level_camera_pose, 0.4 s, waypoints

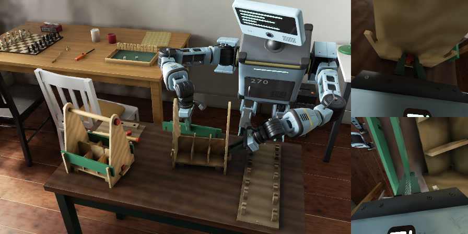R 41 933 1296, 9 100 -2, -27 0 -96, 8. L 227 940 1134, -78 61 13, 17 1 99, 21. Base. Camera 1010, -1 56 83, 100 2 0
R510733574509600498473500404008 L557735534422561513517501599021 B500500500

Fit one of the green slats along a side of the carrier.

R510733574508600498473500404000 L556737534422561512516501599000
